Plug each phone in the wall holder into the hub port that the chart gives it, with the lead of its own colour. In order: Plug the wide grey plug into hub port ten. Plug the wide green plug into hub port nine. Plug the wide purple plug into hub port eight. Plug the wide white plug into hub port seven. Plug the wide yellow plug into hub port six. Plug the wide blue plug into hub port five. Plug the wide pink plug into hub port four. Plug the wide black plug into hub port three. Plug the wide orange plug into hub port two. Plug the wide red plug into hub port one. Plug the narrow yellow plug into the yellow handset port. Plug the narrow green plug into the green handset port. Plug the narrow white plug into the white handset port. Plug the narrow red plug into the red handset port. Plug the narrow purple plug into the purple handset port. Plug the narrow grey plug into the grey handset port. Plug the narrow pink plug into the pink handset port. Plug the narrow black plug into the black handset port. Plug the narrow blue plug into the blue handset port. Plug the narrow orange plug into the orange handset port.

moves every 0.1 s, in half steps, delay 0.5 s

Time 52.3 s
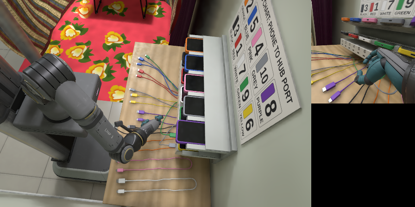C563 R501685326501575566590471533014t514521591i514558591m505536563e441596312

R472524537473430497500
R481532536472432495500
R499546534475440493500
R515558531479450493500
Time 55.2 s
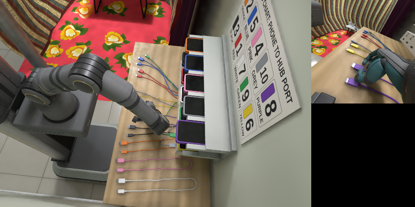C563 R491708343459591511520498598009t516524588i515555592m505536562e459608324

Rt494499505
Rt493499505
Rt493499504
Rt492499504
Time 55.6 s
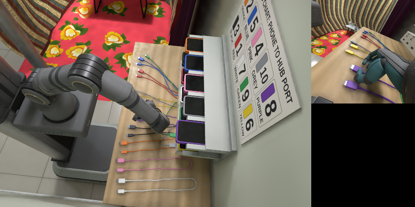C563 R492708345459591510520498598010t517523589i515555592m505536562e458608324

hold
Rt492500504
R497508503t491496504i499503500
R497486501t490496504
R496470488t490495504
R495460466
R504464457t500498500
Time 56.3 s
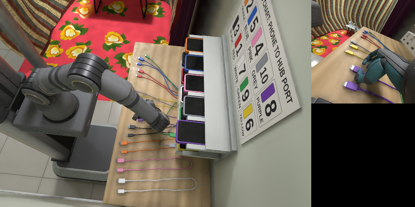C563 R491707345459591510520498598010t516523590i515555592m505536562e458608324

R522484467t506501498
R531500485t507502497
R523506495
hold
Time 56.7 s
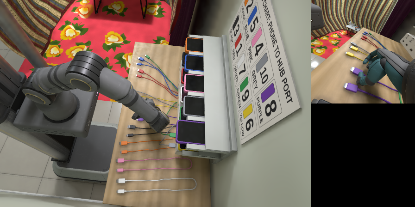C563 R491705344459590510520498598015t508520593i514558592m505536562e457607324

hold
Rt501500500
hold
hold
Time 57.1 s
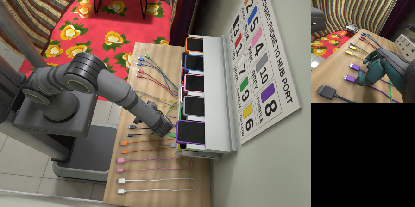C563 R494702340459590511520497598015t512520592i514558592m505536562e457606323

R490504509i500499499
R481512517t501504498i501496498
R478522520500502500500t500502500i500498500
R482528515t500503499i500497499
R489528509t500507498i501494498m500500498
R494522504t500500499i500499500m500500501
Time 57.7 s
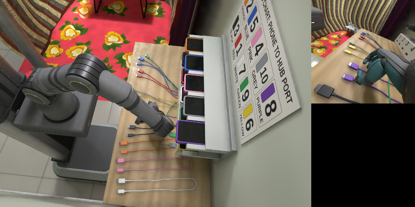C563 R494702339459590511520497598014t514521591i514558592m505536562e457607323

R497514501t500503499i500496499m500500499
Rt500497502i499503502m500500501
hold
Rt499496503
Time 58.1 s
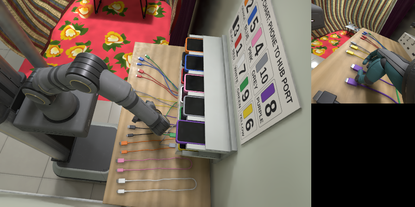C563 R491706342459590511521497598010t514523590i515555591m505536562e457607323

Rt499495503
Rt499495504i500501500
Rt499494504
hold
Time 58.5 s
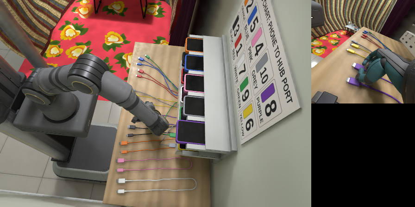C563 R491708343459590511521497598005t515527588i515553591m505536561e458608323

hold
Rt498494504
hold
hold
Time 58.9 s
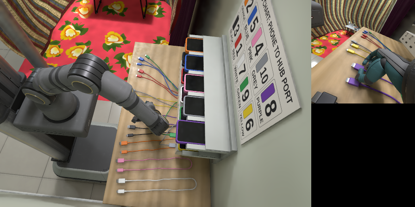C563 R491708343459590511521497598008t515525589i514555592m505536562e458608323

hold
Rt499500500
Rt500502499
Rt500506498i500495500
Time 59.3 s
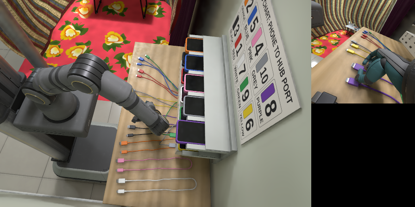C563 R491707343459590511521497598010t515524590i515556592m505536562e458608323

R498498499t500506499
R498494499t500505499
Ri501495500
R501498503i500495500
